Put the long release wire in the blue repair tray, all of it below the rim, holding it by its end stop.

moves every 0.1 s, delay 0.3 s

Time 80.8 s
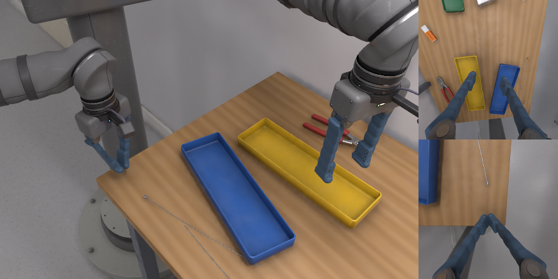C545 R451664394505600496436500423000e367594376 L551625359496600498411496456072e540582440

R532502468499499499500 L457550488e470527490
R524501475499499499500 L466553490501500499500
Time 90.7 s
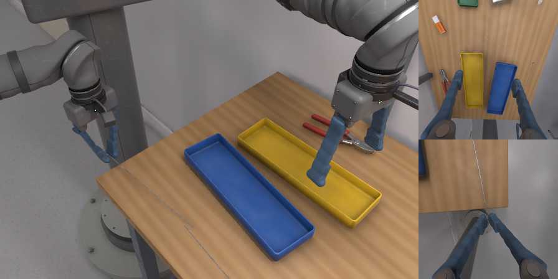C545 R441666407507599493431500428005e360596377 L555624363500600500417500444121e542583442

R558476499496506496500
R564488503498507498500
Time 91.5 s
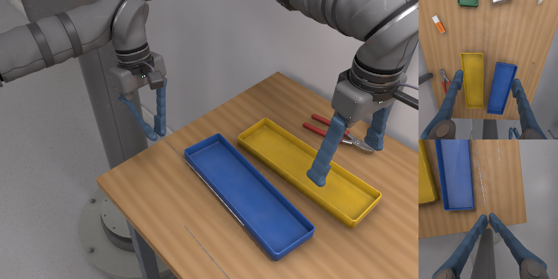C545 R473648405514598483424500436005e391585375 L555624363500600501417500444121e542582442

R536501504499504498500e531503515
R522501502
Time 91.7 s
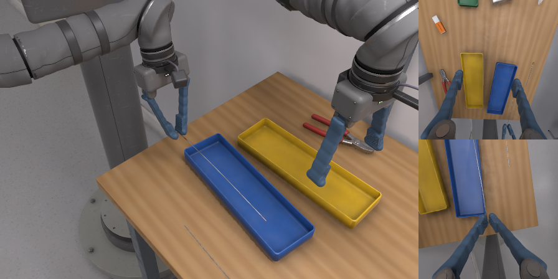C545 R484648406513598482421500439005e401585378 L555624363500600501417500444121e542582442

hold
hold
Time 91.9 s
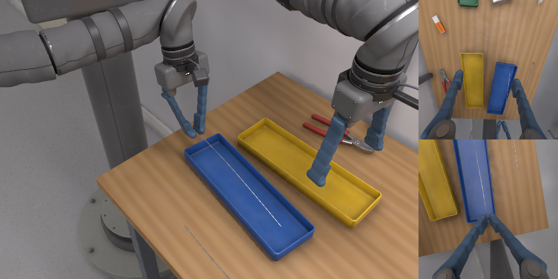C545 R492648407513597481419500442005e409585381 L555624363500600501417500444121e542582442

hold
hold
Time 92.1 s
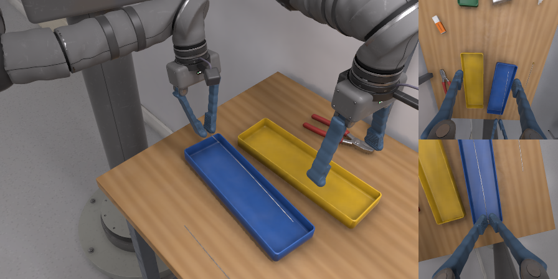C545 R497649407513597481418500443005e413585383 L555624363500600500417500444121e542583442

hold
hold
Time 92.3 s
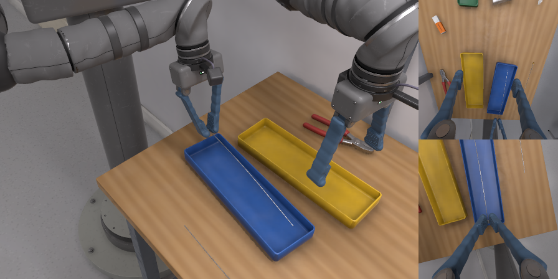C545 R498649407514597480418500443005e414586384 L555624363500600500417500444121e542583442

hold
hold
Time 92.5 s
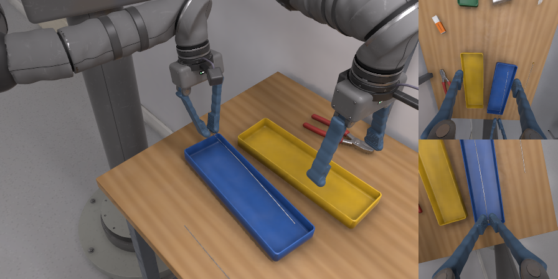C545 R498649407514597480418500443005e413586384 L555624363500600500417500444121e542583442

hold
hold
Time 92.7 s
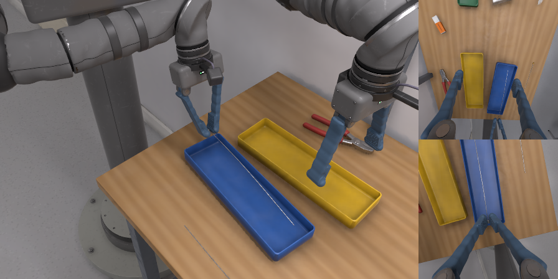C545 R498649407514597480418500443005e413586384 L555624363500600500417500444121e542583442

hold
hold
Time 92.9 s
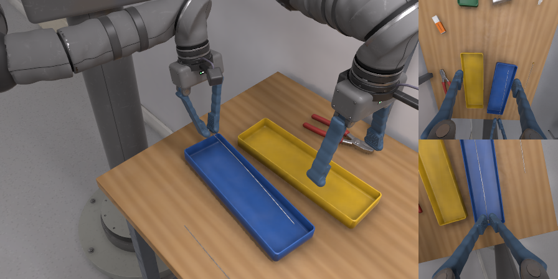C545 R498649407514597480418500443005e413586384 L555624363500600500417500444121e542583442

hold
hold
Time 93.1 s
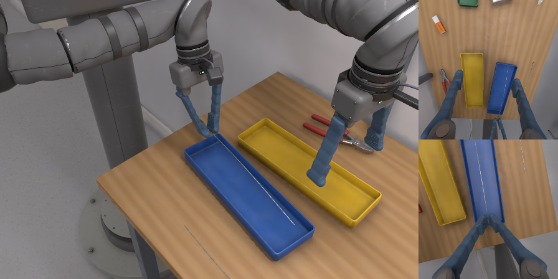C545 R498649407514597480418500443005e413586384 L555624363500600500417500444121e542583442

hold
hold
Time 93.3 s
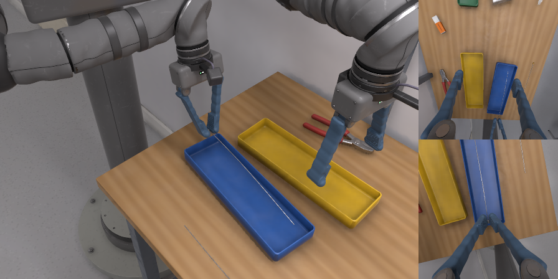C545 R498649407514597480418500443005e413586384 L555624363500600500417500444121e542583442

hold
hold
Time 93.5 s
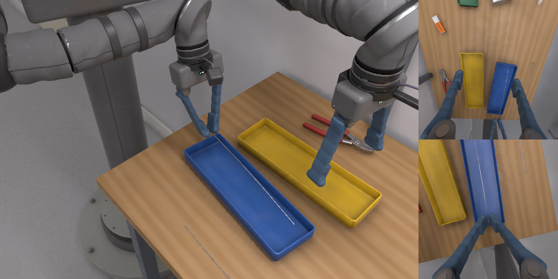C545 R498649407514597480418500443005e413586384 L555624363500600500417500444121e542583442

hold
R500512500503500502500
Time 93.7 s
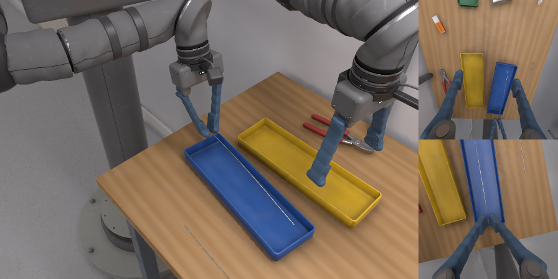C545 R498649407514597480418500443005e413586384 L555624363500600500417500444121e542583442

R500525500505500504500
R500538501508500506500
R501543501509500507500
R500541501509500506500
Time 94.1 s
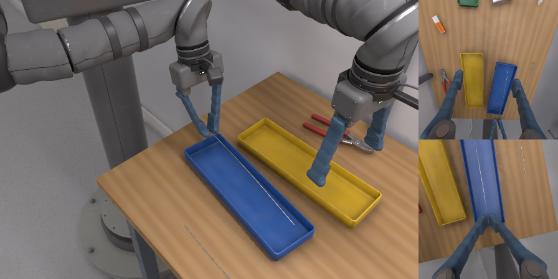C545 R498649407514597481418500443005e413586384 L555624363500600500417500444121e542583442

R500534501507501505500
R499522501505500503500
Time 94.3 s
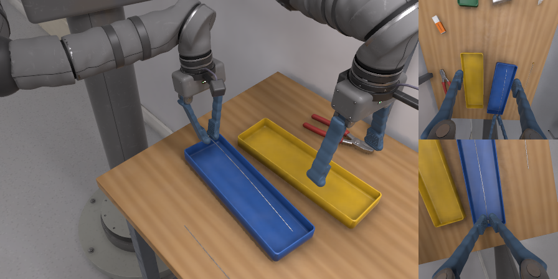C545 R498655407510598485418500443005e414589385 L555624363500600500417500444121e542583442

R500511501
R500504500501500500500
